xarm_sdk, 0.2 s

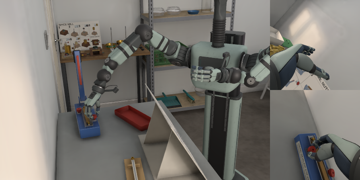R 595 -419 83, -2 0 -100, 98 -18 -2, 18, tips 15 24 104, 20 54 105, 5 54 105, -8 34 51. L 485 49 356, 37 -91 17, -92 -39 -10, 81, tips 13 10 103, 18 -89 104, 3 -89 105, -11 -90 102. Base. Camera 1606 509 755, -77 -52 -37, -54 84 -4
right.set_servo_cartesian([595.2, -418.6, 82.6, -178.9, -0.1, 79.4])
right.set_gripper_position(188)
right.move_thumb(14.5, 23.5, 104.4)
right.move_index(19.9, 54.2, 104.7)
right.move_middle(4.8, 53.8, 104.6)
right.move_ring(-8.2, 34.1, 50.5)
left.set_servo_cartesian([485.2, 48.9, 355.7, -30.5, -78.4, 143.1])
left.set_gripper_position(850)
left.move_thumb(12.6, 10.3, 103.3)
left.move_index(17.8, -89.0, 104.3)
left.move_middle(3.3, -89.5, 105.3)
left.move_ring(-10.6, -90.1, 102.1)
base.move(0.0, 0.0, 0.0)

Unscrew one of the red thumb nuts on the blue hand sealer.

right.set_servo_cartesian([596.9, -418.6, 83.8, -179.4, -0.8, 103.0])
right.set_gripper_position(33)
right.move_thumb(13.9, 45.6, 96.3)
right.move_index(18.5, 44.8, 101.9)
right.move_middle(4.8, 44.6, 100.9)
right.move_ring(-8.3, 34.1, 49.2)
left.set_servo_cartesian([485.4, 49.0, 355.7, -30.4, -78.5, 143.0])
base.move(0.1, 0.0, 0.0)
